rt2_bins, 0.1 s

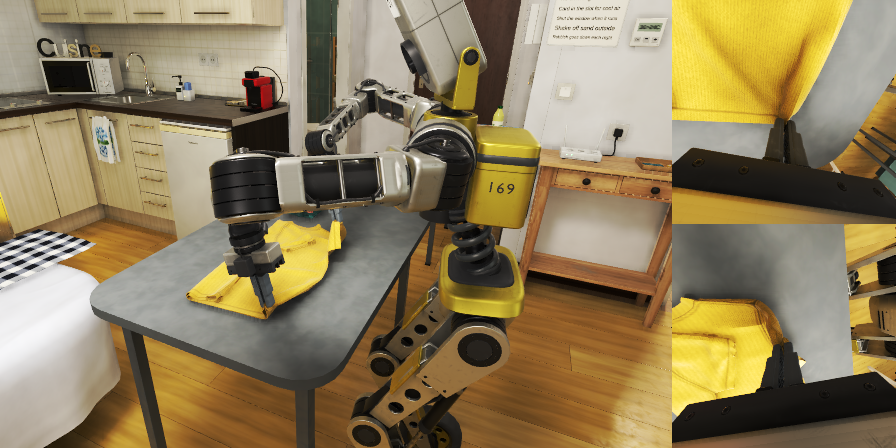R 302 -135 100, -26 5 -96, -94 21 26, 3. L 363 202 43, -27 5 -96, -96 9 27, 4. Base. Camera 45 860 545, 23 -88 -41, -97 -26 2

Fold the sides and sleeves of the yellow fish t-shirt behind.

0 136 127 129 130 131 131 255 131 127 128 129 132 128 255 128 128 128
